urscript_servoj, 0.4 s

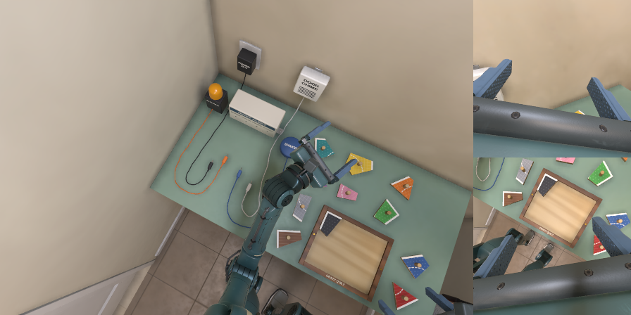R joints 65 46 -52 139 -103 95 36, 347 -102 335, 28 33 -90, 75 -67 -1, 110. L joints 16 0 11 117 36 -54 139, 579 227 358, 95 -30 -7, -31 -93 -23, 110. Torso joints 484. Base. Camera 260 324 1044, 19 14 -97, 57 -82 -1
servoj([1.1311, 0.7999, -0.9111, 2.4323, -1.7993, 1.6511, 0.6280]) # right
rq_move(0) # right
servoj([0.2713, 0.0064, 0.2005, 2.0439, 0.6214, -0.9462, 2.4249]) # left
rq_move(0) # left
set_torso([0.484])
set_base([0.000, 0.000, 0.0000])

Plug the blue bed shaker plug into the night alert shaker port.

servoj([1.1318, 0.7992, -0.9116, 2.4329, -1.7997, 1.6521, 0.6293]) # right
servoj([0.2576, 0.0046, 0.2097, 2.0566, 0.6199, -0.9504, 2.4309]) # left
rq_move(93) # left
set_base([0.000, 0.000, 0.0001])
